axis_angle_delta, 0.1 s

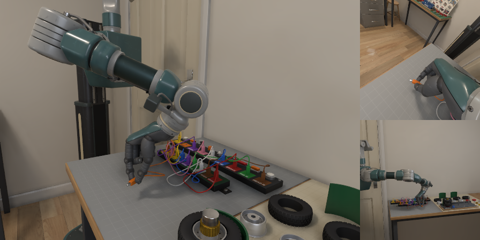R 481 -345 52, -2 -25 -97, -100 6 0, 0, tips 15 38 124, 16 57 125, 7 45 63, -10 43 56, -22 42 51. Base. Camera 810 -708 293, -50 84 -21, 86 52 3

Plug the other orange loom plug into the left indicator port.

position: -0.8 -0.4 -1.1; rotation: 0.06 0.00 -1.00 9.0; gripper: 0.0; thumb: 0.2 1.5 -0.5; index: 0.2 -1.4 -0.5; middle: 0.0 0.0 0.1; ring: 0.0 0.0 0.0; little: 0.0 0.0 0.0
base: 0.0 0.0 0.0
